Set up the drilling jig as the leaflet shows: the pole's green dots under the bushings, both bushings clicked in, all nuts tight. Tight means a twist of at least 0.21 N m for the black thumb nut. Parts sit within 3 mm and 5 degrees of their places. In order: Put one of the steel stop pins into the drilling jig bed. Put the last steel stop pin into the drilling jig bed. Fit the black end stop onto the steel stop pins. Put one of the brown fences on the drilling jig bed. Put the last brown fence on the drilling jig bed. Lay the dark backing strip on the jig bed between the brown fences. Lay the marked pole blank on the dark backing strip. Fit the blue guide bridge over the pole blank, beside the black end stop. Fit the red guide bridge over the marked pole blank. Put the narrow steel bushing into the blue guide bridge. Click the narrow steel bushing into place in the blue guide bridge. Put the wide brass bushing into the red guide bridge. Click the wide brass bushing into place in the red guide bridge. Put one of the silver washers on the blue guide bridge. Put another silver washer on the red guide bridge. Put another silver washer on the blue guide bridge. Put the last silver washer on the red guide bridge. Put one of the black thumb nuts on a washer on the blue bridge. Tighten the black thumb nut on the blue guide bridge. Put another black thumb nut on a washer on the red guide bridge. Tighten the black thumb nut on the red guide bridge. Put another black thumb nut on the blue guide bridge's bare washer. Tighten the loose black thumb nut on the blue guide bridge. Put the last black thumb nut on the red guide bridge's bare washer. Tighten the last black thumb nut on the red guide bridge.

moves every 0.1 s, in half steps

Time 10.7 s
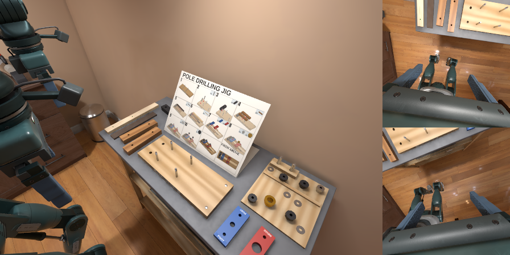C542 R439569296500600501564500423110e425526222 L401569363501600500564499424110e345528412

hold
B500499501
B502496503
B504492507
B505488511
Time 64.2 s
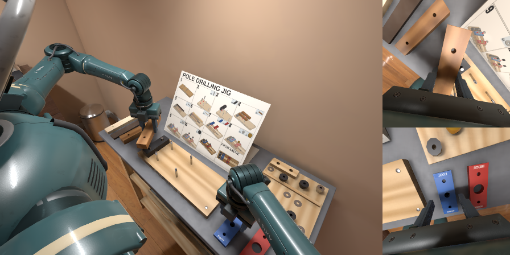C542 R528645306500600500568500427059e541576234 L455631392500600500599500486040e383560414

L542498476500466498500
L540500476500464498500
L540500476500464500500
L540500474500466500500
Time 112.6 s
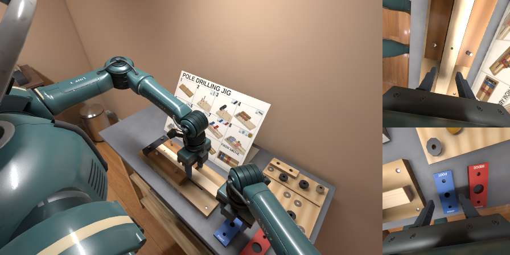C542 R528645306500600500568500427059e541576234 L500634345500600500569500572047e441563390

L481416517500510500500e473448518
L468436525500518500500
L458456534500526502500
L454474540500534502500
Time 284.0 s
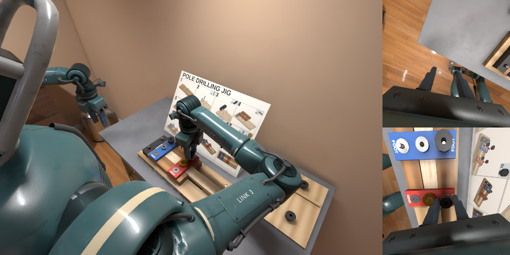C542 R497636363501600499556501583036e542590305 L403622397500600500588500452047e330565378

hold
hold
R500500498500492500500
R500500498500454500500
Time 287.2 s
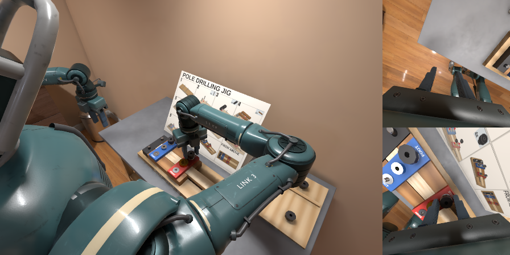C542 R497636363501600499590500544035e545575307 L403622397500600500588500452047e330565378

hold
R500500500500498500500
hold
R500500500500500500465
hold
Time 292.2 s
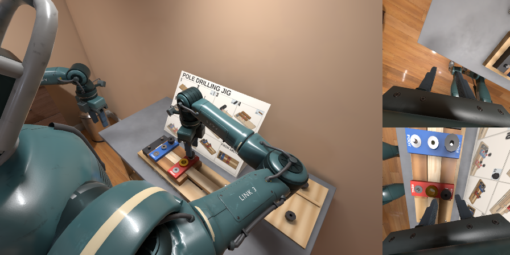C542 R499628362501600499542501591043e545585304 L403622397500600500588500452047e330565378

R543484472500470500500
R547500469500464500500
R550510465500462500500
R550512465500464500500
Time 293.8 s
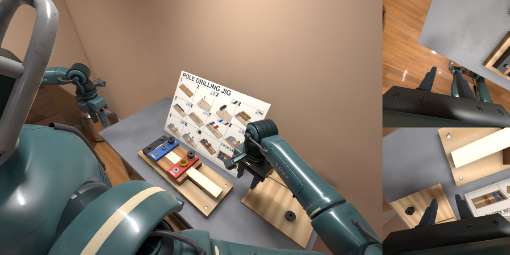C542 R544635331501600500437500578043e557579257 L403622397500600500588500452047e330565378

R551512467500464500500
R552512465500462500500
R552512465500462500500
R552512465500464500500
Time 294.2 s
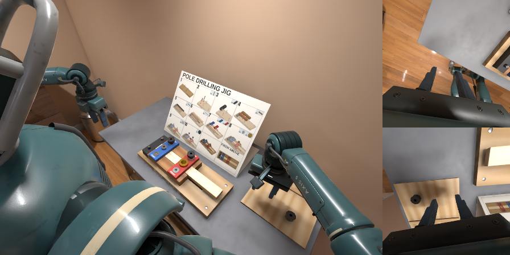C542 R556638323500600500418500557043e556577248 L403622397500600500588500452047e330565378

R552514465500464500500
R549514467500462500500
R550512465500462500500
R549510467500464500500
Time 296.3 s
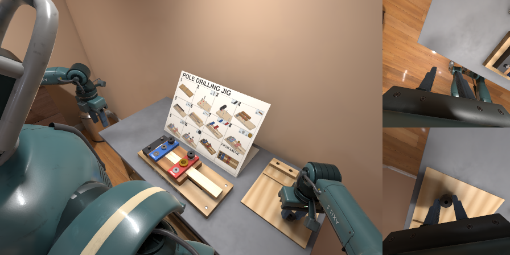C542 R575650309501600499401501515030e554576240 L403622397500600500588500452047e330565378

hold
hold
hold
R489480504500498500500
R474462512500494500500
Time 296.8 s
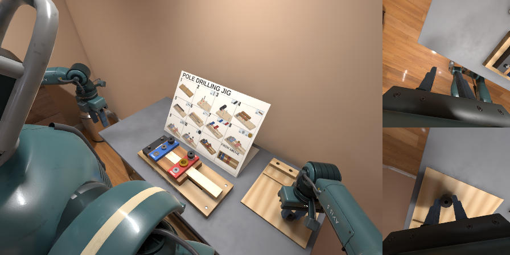C542 R574649310501600500401501514028e554576240 L403622397500600500588500452047e330565378

R447462528500486500500
R421472541500478500500e507500521
R410478547500476500500e509502534
R410478547500476500500
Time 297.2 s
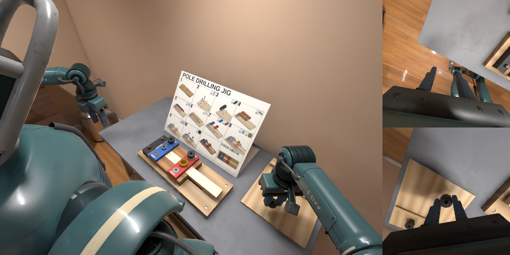C542 R558642318501600500400501500028e556576244 L403622397500600500588500452047e330565378

R410478547500476502500
R410478547500476502500
R410478547500476500500
R410478547500476500500
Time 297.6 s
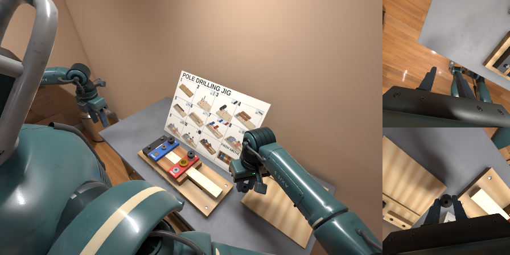C542 R541638328501600500401501483028e557579257 L403622397500600500588500452047e330565378

R410478547500476500500
R410478547500476500500e495508586
R410478547500474502500e491504588
R410478547500474502500e482504594
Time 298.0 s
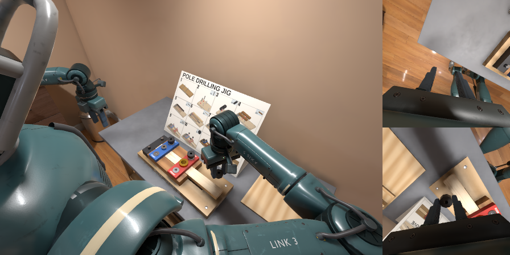C542 R518632340501600500407500463028e556582276 L403622397500600500588500452047e330565378

R410480547500476500500
R410480547500478500500
R410478547500476500500
R412478547502476500500
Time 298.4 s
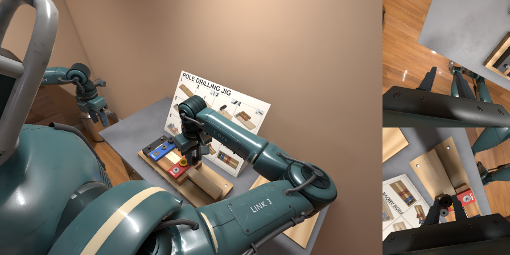C542 R498627351501600499416500446028e549582298 L403622397500600500588500452047e330565378

R410478549502476502500
R410478547500476502500
R410478547500476500500
R412482547502476500500
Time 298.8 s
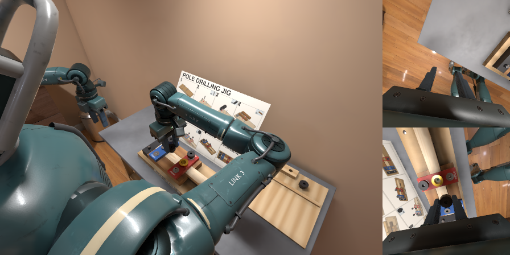C542 R478622362500600499427500432028e536580317 L403622397500600500588500452047e330565378

R421502543502478500500
R436524533500482500500
R463540521500490502500
R484544510502496502500
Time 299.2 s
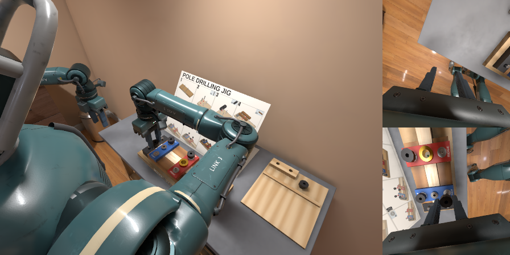C542 R464626369500600499437499423028e524581327 L403622397500600500588500452047e330565378

R498530502
hold
hold
hold
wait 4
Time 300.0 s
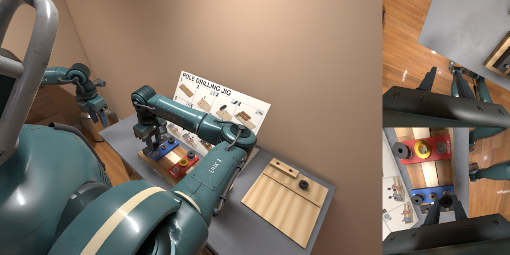C542 R463630369500600500437500422028e524583326 L403622397500600500588500452047e330565378

hold
R498510500
R496520497498500498500
R496520497
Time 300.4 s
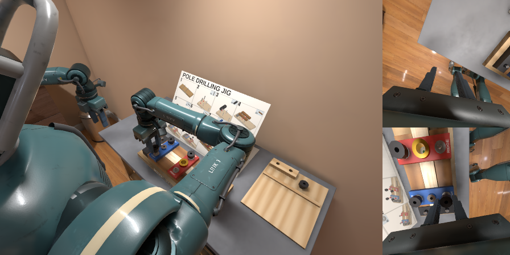C542 R463633369501600499437500422028e523584326 L403622397500600500588500452047e330565378

R498514500
R500510500
R500508500
R500506500
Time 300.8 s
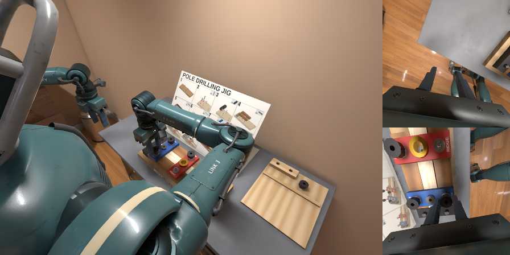C542 R463635369501600499437500422028e523585326 L403622397500600500588500452047e330565378

hold
hold
R500502500500544500500
R500502500502590500500
R500502500502604500500
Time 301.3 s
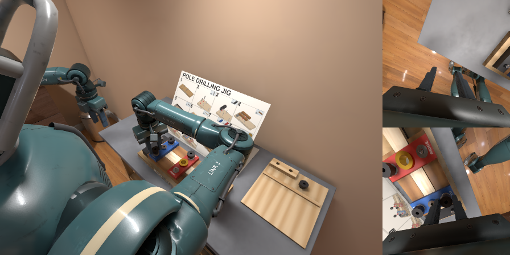C542 R463635369501600499415500447028e523586326 L403622397500600500588500452047e330565378

R498502500500604500500
R498502500500606500500
R498502500502606500500
R498502502502606500500
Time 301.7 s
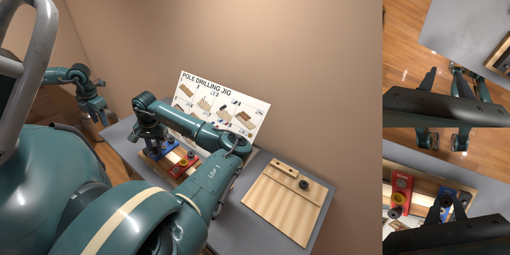C542 R463635369500600500406500533028e522590325 L403622397500600500588500452047e330565378

R498502500500604500500e498498502
R498502500500604500500
R498502502500606500500
R496502501500606500500
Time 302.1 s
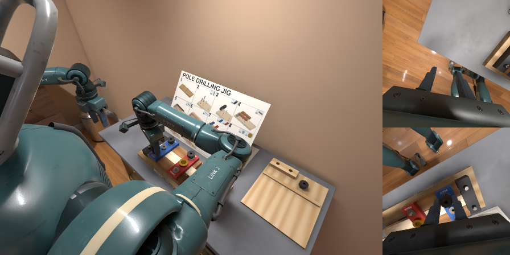C542 R463635369500600499449501586028e522591325 L403622397500600500588500452047e330565378

R496500501500604500500
R496500501502604500500
R496500501502598500500
R495500503500562500500
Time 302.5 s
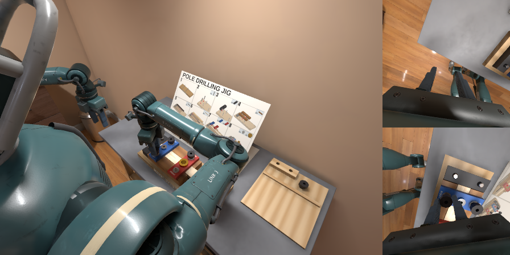C542 R463635369501600499528501596028e520595325 L403622397500600500588500452047e330565378

hold
R495500503502504502500
hold
hold
R495500503502500500510
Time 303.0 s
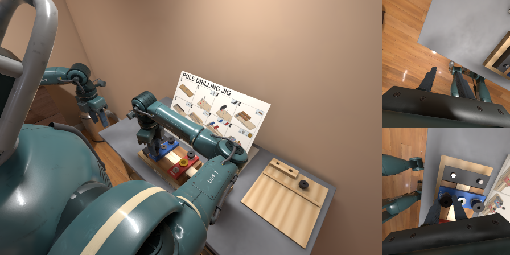C542 R463635369501600499532501595028e520596324 L403622397500600500588500452047e330565378

R495500503502500500507
hold
hold
R500500500500492502500
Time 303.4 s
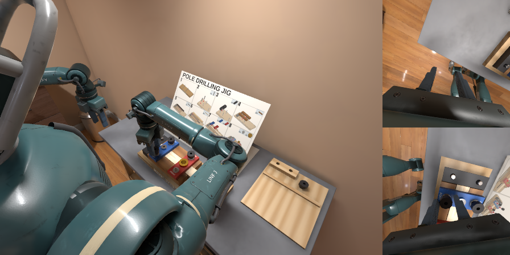C542 R463635369501600500532500595035e520596325 L403622397500600500588500452047e330565378

R500500500500454500500
R502500500500414500500
R500500500498396500500
R500500500498392500500
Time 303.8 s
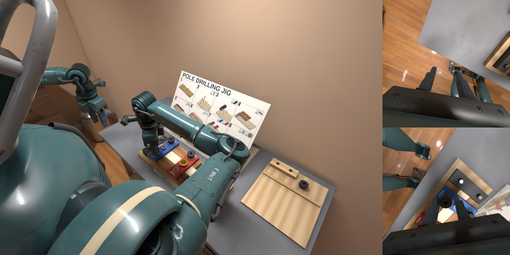C542 R463635369501600499478501598035e521592325 L403622397500600500588500452047e330565378

R500500500500392500500
R500500498500392500500
R500500498500392500500
R500500500500392500500
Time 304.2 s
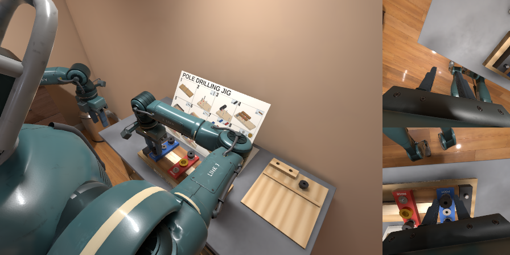C542 R463635369501600500413501550035e522588326 L403622397500600500588500452047e330565378

R500500500498394502500
R502500500498392500500
R500500500500392500500
R500500500500394500500
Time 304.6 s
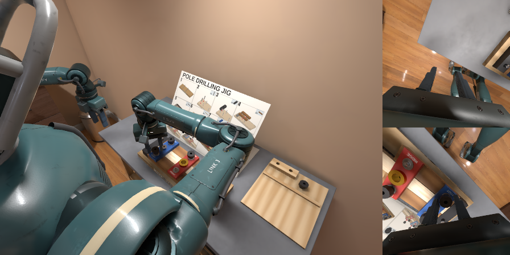C542 R463635369501600499402501480035e523584326 L403622397500600500588500452047e330565378

R500500500500392502500
R500500500498392502500
R500500500498394500500
R500500500500394500500
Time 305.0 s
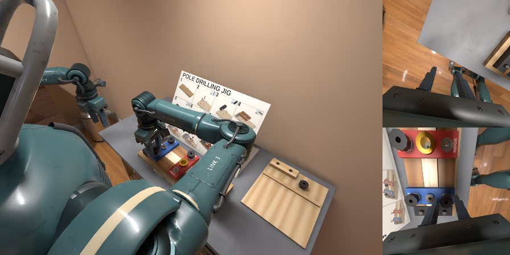C542 R463635369501600499457499410035e523581327 L403622397500600500588500452047e330565378

R500500500500392500500
R500500500500392500500
R500500500498392502500
R500500500498392502500
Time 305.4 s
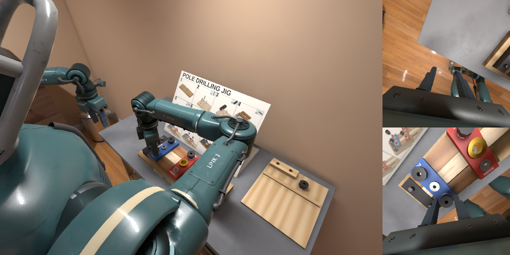C542 R463635369500600499538499407035e524579327 L403622397500600500588500452047e330565378

R500500500500392500500
R500500498500392500500
R500500500498394500500
R500500500498392500500
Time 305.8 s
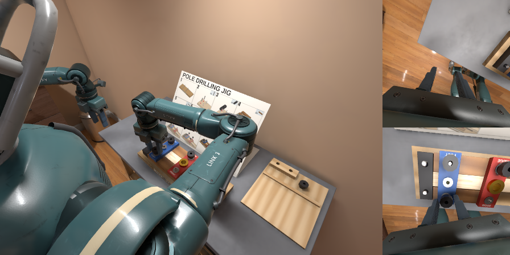C542 R463635369501600499593499465035e524577327 L403622397500600500588500452047e330565378

R500500500500392502500
R500500500500392502500
R500500500500392500500
R500500500500400500500
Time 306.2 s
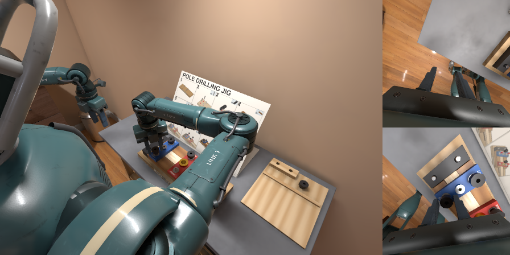C542 R463635369500600500589500545035e524575327 L403622397500600500588500452047e330565378

R500498500498438500500
hold
R500500500500498500500
hold
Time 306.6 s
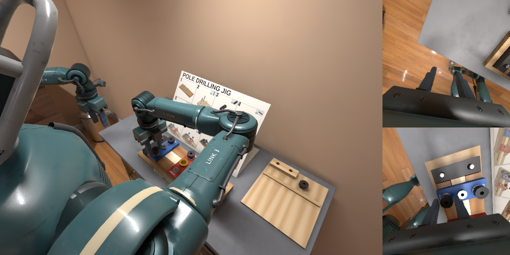C542 R463635369500600499574500568035e524574328 L403622397500600500588500452047e330565378

R500500500500500500465
hold
hold
hold
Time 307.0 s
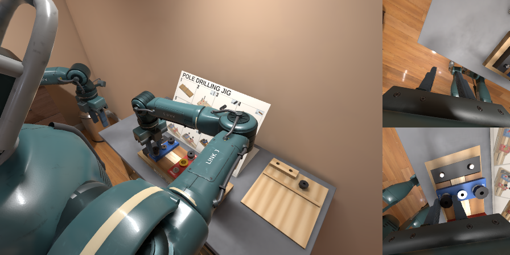C542 R463635369500600499574500568028e524574328 L403622397500600500588500452047e330565378

R500500500500508500500
R500500500502546500500
R500500500502586500500
R500500500500604500500
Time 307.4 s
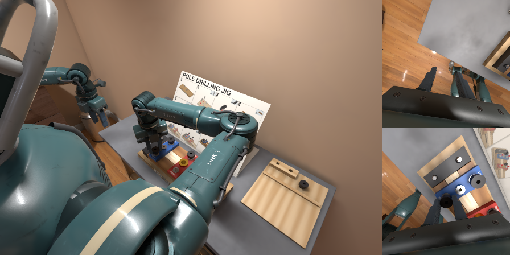C542 R463635369500600499596500530028e524575327 L403622397500600500588500452047e330565378

R498500500500606498500
R498500500500608498500
R498500500500608498500e498514500
R498500500500608498500
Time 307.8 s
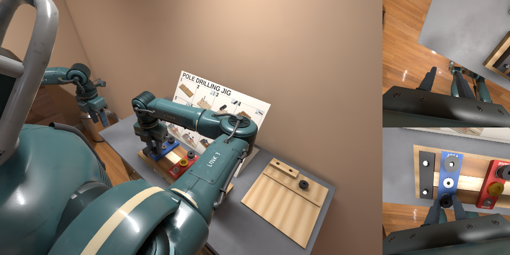C542 R463635369500600499586499450028e524577327 L403622397500600500588500452047e330565378

R498500500500606498500
R498500500500606500500
R498500500500608500500
R498500500500608500500
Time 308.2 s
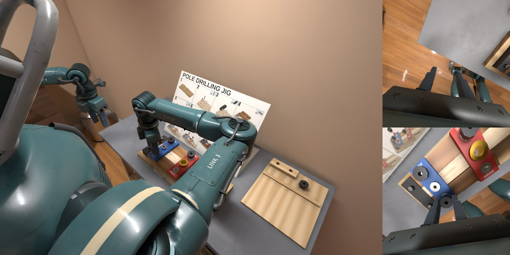C542 R463635369500600499522499402028e524579327 L403622397500600500588500452047e330565378

R498500500502608500500
R498500502502608498500
R498500502500606498500
R498500502502606500500
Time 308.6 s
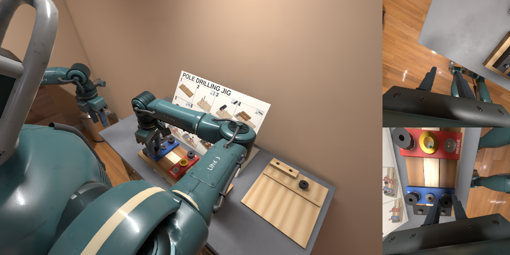C542 R463635369501600499452499412028e524581327 L403622397500600500588500452047e330565378

R498500502502608500500
R498500502502608498500
R498500502502606498500
R498500502502606498500
